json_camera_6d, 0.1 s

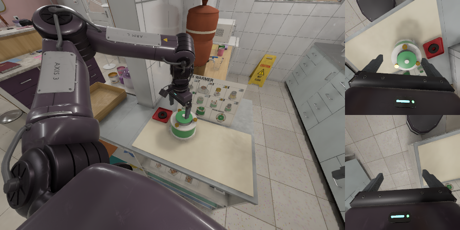R 517 192 306, 0 67 74, -83 -41 37, 110. L 32 -28 579, 1 67 75, -60 -60 54, 108. Base. Head 34 48. Camera 693, 0 -67 -74
{"right": {"position": [0.517, 0.192, 0.306], "rotation": [-0.553, 0.621, -0.556, -0.833, -0.409, 0.371], "gripper": 0.110}, "left": {"position": [0.032, -0.028, 0.579], "rotation": [-0.802, 0.450, -0.392, -0.597, -0.596, 0.537], "gripper": 0.108}, "base": [0.000, 0.000, 0.000], "head": [0.586, 0.837]}

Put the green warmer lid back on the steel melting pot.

{"right": {"position": [0.517, 0.192, 0.306], "rotation": [-0.552, 0.621, -0.556, -0.834, -0.409, 0.372], "gripper": 0.110}, "left": {"position": [0.021, -0.023, 0.557], "rotation": [-0.802, 0.447, -0.396, -0.597, -0.595, 0.539], "gripper": 0.110}, "base": [0.000, 0.000, 0.000], "head": [0.585, 0.837]}
